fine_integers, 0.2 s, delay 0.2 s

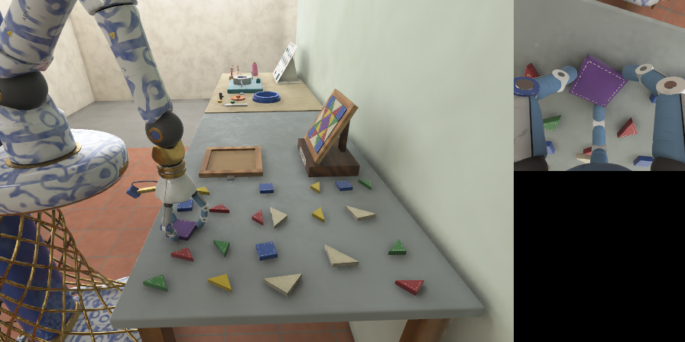R 406 -103 18, 0 -1 -100, 27 96 -1, 64, tips 0 -39 146, 36 20 147, -36 20 147. Base. Camera 592 -646 470, 0 87 -49, 100 -1 -1
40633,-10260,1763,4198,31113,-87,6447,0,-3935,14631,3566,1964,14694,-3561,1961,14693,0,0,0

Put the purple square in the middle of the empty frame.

40690,-10009,2462,4266,31107,-90,4823,0,-3689,14573,2792,1608,14525,-2787,1605,14525,-1,-10,-1
